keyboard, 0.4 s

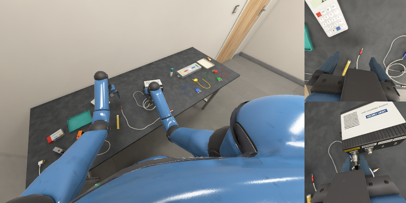R -28 687 572, -18 86 48, 98 12 15, 28. L -314 648 481, 0 100 0, 90 0 43, 94. Camera 771, 0 82 58, 100 0 0

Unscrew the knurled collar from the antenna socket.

R> a1 w1 k8 e11 j42
